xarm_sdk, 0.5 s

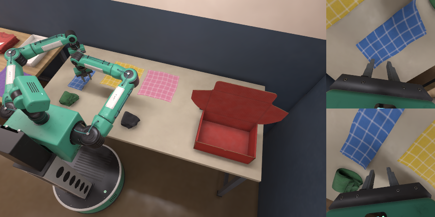R 511 65 909, 5 6 -100, 68 -74 -1, 36. L 664 198 908, -6 -5 -100, -68 74 1, 36. Base. Camera -249 -738 2019, 52 15 -84, 30 -95 1
right.set_servo_cartesian([511.1, 64.6, 909.1, -179.3, -4.4, 42.6])
right.set_gripper_position(281)
left.set_servo_cartesian([664.0, 198.4, 908.2, 179.7, -4.8, -137.3])
left.set_gripper_position(281)
base.move(0.0, 0.0, 0.0)

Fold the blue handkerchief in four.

right.set_servo_cartesian([546.2, 75.2, 903.8, -179.4, -7.1, 62.4])
left.set_servo_cartesian([628.3, 221.4, 902.2, 179.6, -7.4, -117.5])
base.move(0.1, 0.1, 0.0)
